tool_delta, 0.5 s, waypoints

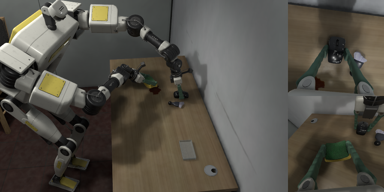R 46 1113 1490, 67 58 46, 54 4 -84, 72. L 244 1183 1433, 24 97 1, 4 0 -100, 54. Camera 1204, 0 64 77, 100 0 0

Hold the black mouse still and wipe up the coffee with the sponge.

R509448550521519482499 L499500502500500500497
